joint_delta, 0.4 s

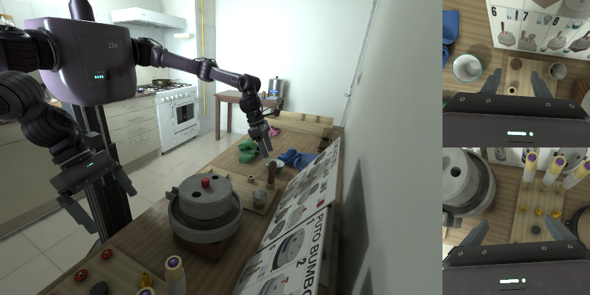R joints 66 78 -79 117 -52 -20 -74, 505 -292 224, 49 13 -86, 26 -97 0, 110. L joints 71 37 -77 64 -59 -24 -71, 688 260 179, 43 2 -90, 5 -100 0, 58. Torso joints 844. Base. Camera 887 -483 537, -45 79 -42, 87 49 1

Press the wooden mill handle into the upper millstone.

R500500500499500500500500 L484457483415551520455500 B500500500
